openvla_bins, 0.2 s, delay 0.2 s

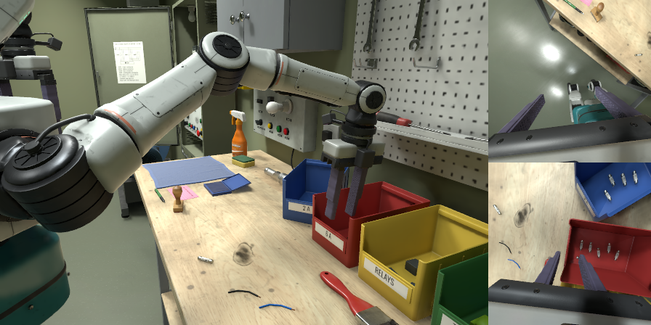R 220 110 736, -9 94 34, 91 -6 40, 47. L -484 -71 746, 1 96 29, 93 10 -35, 128. Camera 442, -1 -96 -29

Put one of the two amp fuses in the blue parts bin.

91 134 127 137 103 128 81 128 128 128 128 128 128 255
